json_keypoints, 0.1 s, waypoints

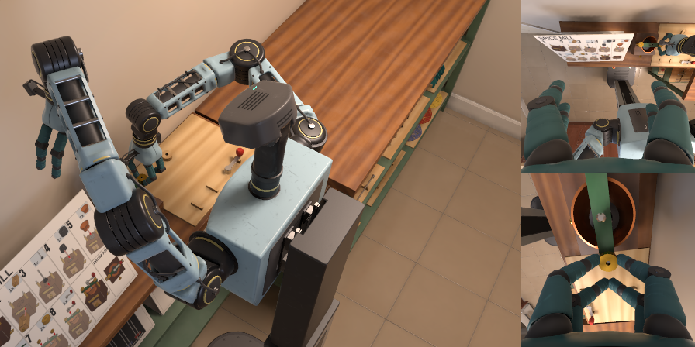R 445 -88 164, 0 0 -100, 99 -11 0, 18, tips 19 -16 130, 19 17 131, -19 6 126, -19 -4 127. L 377 214 583, 0 0 -100, 0 -100 0, 112, tips 19 66 131, 19 -66 131, -19 -66 131, -19 66 131. Base. Camera -317 835 1572, 27 -59 -76, -85 -51 9
{"right": {"points": [444.7, -88.2, 283.9, 426.1, -86.1, 163.9, 463.6, -90.4, 163.9], "thumb": [19.2, -16.5, 129.8], "index": [18.6, 17.5, 130.6], "middle": [-18.6, 6.0, 126.5], "ring": [-18.6, -4.5, 126.5]}, "left": {"points": [376.7, 213.9, 702.8, 376.7, 147.8, 582.9, 376.4, 279.5, 582.6], "thumb": [18.6, 66.1, 131.0], "index": [18.6, -66.1, 131.0], "middle": [-18.6, -66.1, 131.0], "ring": [-18.6, 66.1, 131.0]}, "base": [0.0, 0.0, 0.000]}

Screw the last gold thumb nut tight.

{"right": {"points": [436.6, -85.9, 283.9, 427.8, -78.8, 163.9, 445.3, -93.5, 163.9], "thumb": [18.7, 3.1, 120.7], "index": [18.6, -13.5, 114.5], "middle": [-18.6, -11.0, 116.4], "ring": [-18.6, 11.6, 116.7]}, "left": {"points": [375.9, 213.4, 702.9, 376.1, 147.4, 583.0, 375.9, 279.1, 582.9]}, "base": [0.6, 0.1, -0.001]}
